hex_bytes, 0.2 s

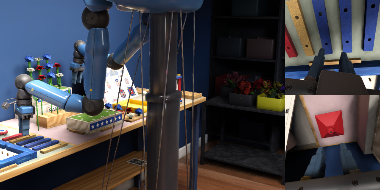R -411 416 2382, -14 98 10, -57 0 -82, 33. L -529 519 1660, -6 100 1, 59 4 -81, 33. Base. Camera 1425, 0 21 98, 100 0 0

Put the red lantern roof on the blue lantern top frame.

8407FD94B800800800A6C800800800800800800A55800800800
